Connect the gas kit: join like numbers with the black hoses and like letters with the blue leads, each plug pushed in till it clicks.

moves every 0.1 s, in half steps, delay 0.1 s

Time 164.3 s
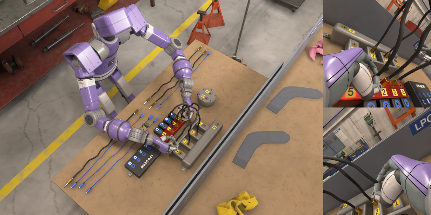C557 R515872435582537543546500411000t518537605i519555607m506545563r490543556e401871473 L518893483440539430422488561000t517462605i519445608m506454562r490456555e509868604

R548530498498484504500
R530534505498484504500
R512530509498488502500
R500522506498492500500
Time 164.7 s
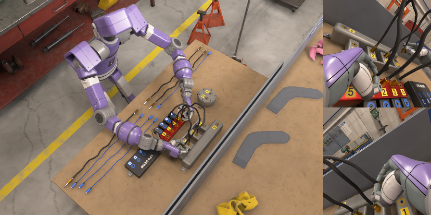C557 R525878435576539552556500417000t518537605i519555607m506545563r490543556e414866473 L518893483439539430422488561000t517462605i519445609m506454562r490456555e509868604

R498512504
hold
hold
hold
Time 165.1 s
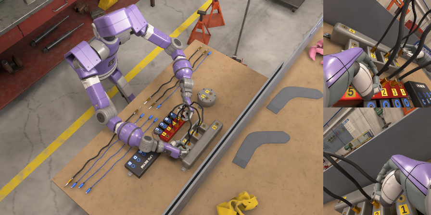C557 R525881436574539554559500419000t518538605i519555607m506545563r490543556e415866474 L518893483439538430422488561000t517462605i519445609m506454562r490456555e509868604

hold
hold
R502502500
R502504500
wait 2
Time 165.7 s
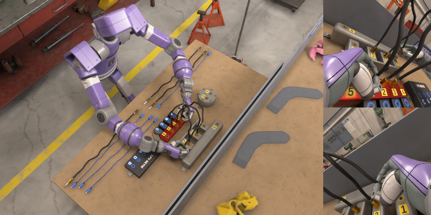C557 R525882436574539554559500419000t518538605i519555607m506545563r490543556e415866474 L518893483439538430422488561000t517462605i519445609m506454562r490456555e509868604

hold
R498510496500500502500
R498518494
R498518496
R500514498
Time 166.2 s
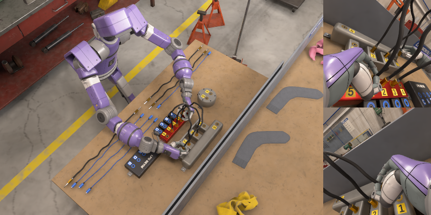C557 R524884435574540554559500419000t518538605i519555607m506545563r490543556e416866474 L518893483439538430422488561000t517462605i519445609m506454562r490456555e509868604

R500512500
R500508500
R500506500
hold
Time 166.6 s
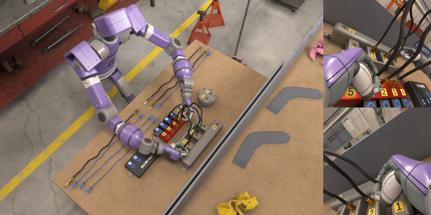C557 R524886435574540554559500419000t518538605i519555607m506545563r490543556e416866475 L518893483439538430422488561000t517462605i519445609m506454562r490456555e509868604

hold
R492500494
R483498487
R477500483
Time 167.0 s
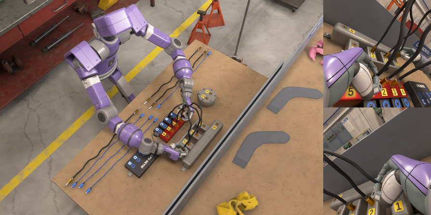C557 R524886434574540554559500419000t518538605i519555607m506545563r490543556e416866475 L518893483439538430422488561000t517462605i519445609m506454562r490456555e509868604

R479504483
R488506489
R498510498
R502516500
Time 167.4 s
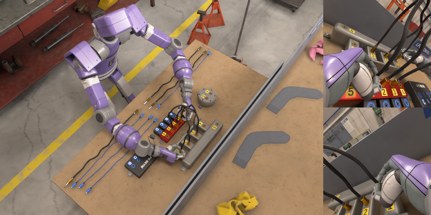C557 R520886431574540554559500419000t518538605i519556608m506545563r490543556e414867474 L518893483439538430422488561000t517462605i519445609m506454562r490456555e509868604

R502520500
R500528500
R500532502
R496538504
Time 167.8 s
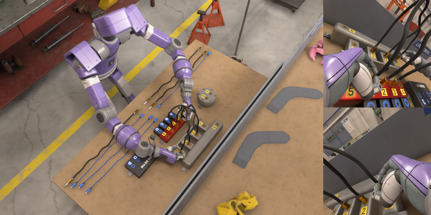C557 R520888432574539554559500419000t518538605i519556608m506545563r490543556e415867475 L518893483439538430422488561000t517462605i519444609m506454562r490456555e509868604

R492544506
R492552506
R494546506
R492542506502500504500
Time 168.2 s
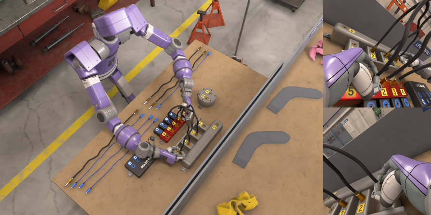C557 R520892432575539554559499419000t518538604i519556607m506545563r490543556e416868476 L518893483439538430422488561000t517462606i519444609m506454562r490456555e509868604

R494540504
R496524500
R500508496
R502504496
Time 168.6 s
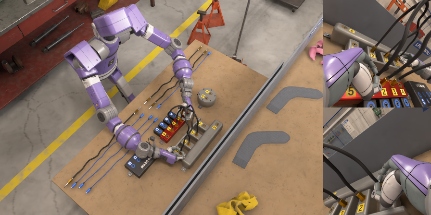C557 R520892432575539554559499419000t518538604i519557607m506545563r490543556e416868476 L518893483439538430422488561000t517462606i519444609m506454562r490456555e509868604

hold
hold
R500506498 L504508502500500500500r500501501
R500504498t502518489i504480487m500499502r500499502 L504506502498500498500t504481487i504520485m500501503r500502503
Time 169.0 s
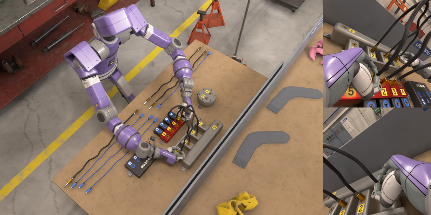C557 R520891432574539554559500419000t518538604i519556607m506545563r490543556e416867476 L518893483439538430422488561000t517462606i519444609m506454562r490456555e509868604

Rt500503498i500497496m500500506r500497506 L504506502496500494500t502497497i501503495m500501506r500503506e502498506
R500506498t499490502i498510500m500497509r500498506 L504506502496500492500t500510502i498489499m500502509r500500507
R498504498t499488503i498513500m500499508r500499506 L506504506494500490500t500513502i498487499m500500506r500501508
R492500496t499487504i498513501r500500506 L508500510494498490500t500514503i498486500m500500506
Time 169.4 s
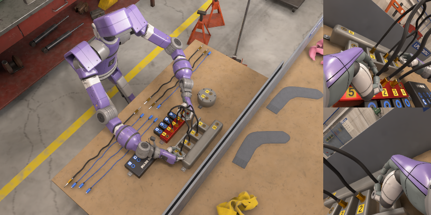C557 R520891432574539554559500419000t518536604i518558607m506544568r490541560e416867475 L519893483441538429422492562000t517464605i519442607m506456568r490459561e509868604

R484494493498500502500t499494501i499506501m500500503 L505494514494496492500t500506500i499493500m500500504
R472492495496502504500t500500499i500499500m500501502 L501492522498494494500t500500499i500501500r500501501
R466494507496504508500e442514489 L493496528502488496500t500497499
R461496516494506510500 L483498529504484496500
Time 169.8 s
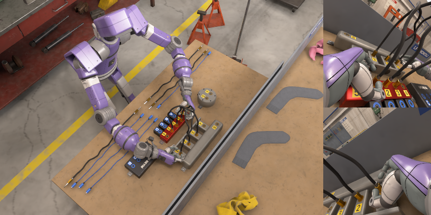C557 R516891430574542553558500419016t517525607i517569608m506543574r490541566e411869474 L520892486445540427420500560017t517475607i517430607m506456574r490459566e509868609

R455498528489506514500 L477498533508478494500
R450502542487508519500 L470498535514470493500
R446504550487508523500 L468496539518466491500
R442502552487506523500 L472492543520468491500
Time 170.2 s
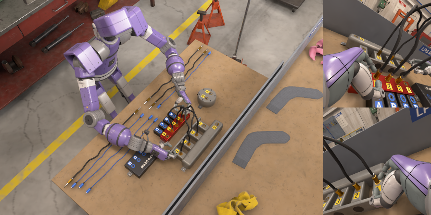C557 R507891436571553545554500416014t517527606i517567608m506544574r490541566e395872472 L516892493459547422411499546014t517473607i517433607m506456574r490460566e497879615

R442502548487502523500 L478486545524474491500
R440502545487500523500 L486480547528478489500
R438500541487498523500 L494476554532484489500
R436500537485494525500 L501474558534490491500
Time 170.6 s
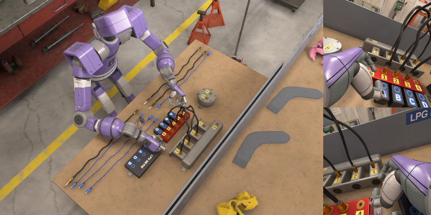C557 R493892446562569537551500414014t517527606i517567608m506544574r490541566e380872473 L512889503480563425403500526013t517473607i517433607m506456574r490460566e488886617

R438498533485492525500 L513472565536498492500
R441498531485490525500 L521472569538504492500
R443496528485486525500 L531474575538510490500
R443494522485484523500 L537478580536516490500
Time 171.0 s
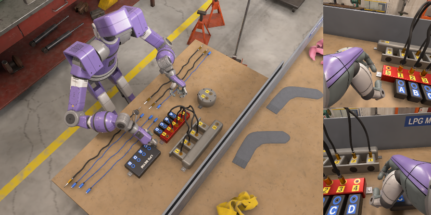C557 R479892453547583530555499416014t517527606i517567608m506544574r490541566e370868471 L515884518487581442402500522013t517473607i517433607m506456574r490460566e495880619

R449492518485484521500 L542484582534520491500
R453492516485484523500 L548490588532522491500e533430574
R457494514483484523500 L548500588528522489500e520426583
R461494512481484521500 L550506588526524489500
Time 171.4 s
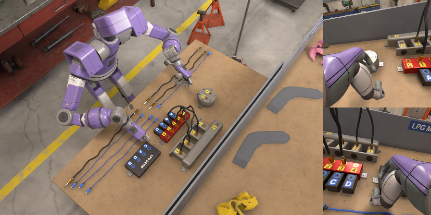C557 R467891457529593523564500423014t517527606i517567608m506544574r490541566e363861468 L524881537488593466406500534013t517473607i517433607m506456574r490460566e504867632

R465494513481484521500 L550512588525526489500
R470492511481484519500 L548518588523524489500
R472494509481484519500 L546524584523522487500
R478496507481486517500 L541524576521522487500
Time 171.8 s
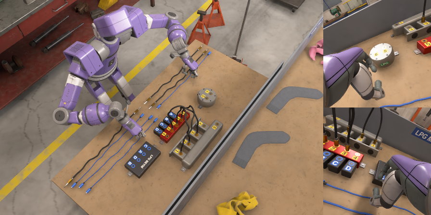C557 R458890459512599511573499432014t517527606i517567608m506544574r490541566e360855466 L535884557492599486414500551013t517473607i517433607m506456574r490460566e504850650

R482498505485488515500 L533522562517518489500
R488500503490492510500 L520516541510510492500
R494500502494496506500 L511510523506506494500
hold
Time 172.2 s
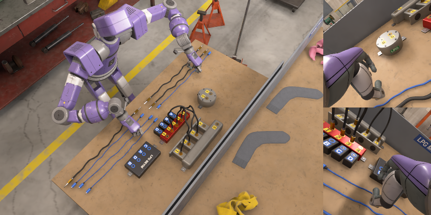C557 R454889460501600501579500438014t517527606i517567608m506544574r490541566e360853465 L542888571499600498421500561013t517473607i517433607m506456574r490460566e501836659

hold
L500500500
B499502500
B498505500
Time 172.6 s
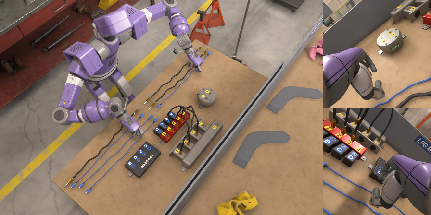C557 R454889460500600500579500439014t517527606i517567608m506544574r490541566e360853465 L543889572500600500422500563013t517473607i517433607m506456574r490460566e501834660

B496510500
B493514500
B490519500
B488524501
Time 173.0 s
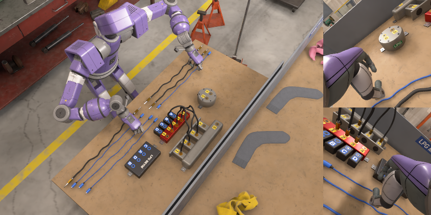C557 R455889465500600500579500439014t517527606i517567608m506544574r490541566e361853469 L544889577500600500422500562013t517473607i517433607m506456574r490460566e502834664

B487528501
B486530501
B484532500
B483535500
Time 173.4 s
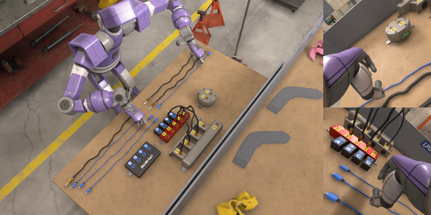C557 R459889478500600500579500439014t517527606i517567608m506544574r490541566e364853481 L547889591500600500422500562013t517473607i517433607m506456574r490460566e505834676

B483536501
B482538501
B482537501
B482537501
